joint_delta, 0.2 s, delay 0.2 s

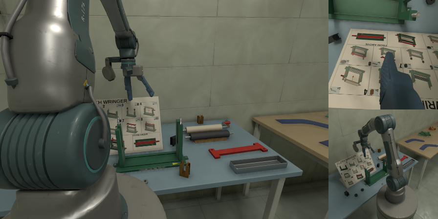R joints -4 19 106 0 55 4, 530 34 301, 0 0 -100, 0 100 0, 90. Torso joints 233. Base. Camera -156 -179 481, 94 8 -33, 8 -100 -2

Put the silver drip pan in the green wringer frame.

R500494494500512500500 T462
